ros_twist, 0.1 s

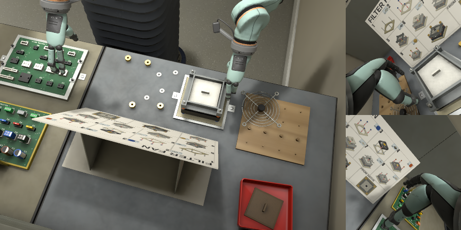R 462 15 244, 0 0 -100, 100 0 0, 81, tips 13 -10 103, 18 89 104, 3 90 105. L 383 426 125, 0 0 -100, -100 -9 0, 40, tips 13 -3 105, 12 -74 105, 5 -36 62. Base. Camera 841 386 933, -38 -10 -92, -25 97 0

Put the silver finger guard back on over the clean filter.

right_twist: {linear: {x: 0.000, y: 0.000, z: 0.000}, angular: {x: 0.00, y: 0.00, z: 0.00}}
right_gripper: {position: 0.081}
right_thumb: {thumb_x: 0.000, thumb_y: 0.000, thumb_z: 0.000}
right_index: {index_x: 0.000, index_y: 0.000, index_z: 0.000}
right_middle: {middle_x: 0.000, middle_y: 0.000, middle_z: 0.000}
left_twist: {linear: {x: -0.028, y: 0.280, z: 0.005}, angular: {x: 0.05, y: -0.03, z: 0.15}}
left_gripper: {position: 0.026}
left_thumb: {thumb_x: 0.000, thumb_y: -0.046, thumb_z: 0.000}
left_index: {index_x: -0.002, index_y: 0.059, index_z: 0.003}
left_middle: {middle_x: 0.000, middle_y: 0.000, middle_z: 0.000}
cmd_vel: {linear: {x: 0.000, y: 0.000}, angular: {z: 0.00}}
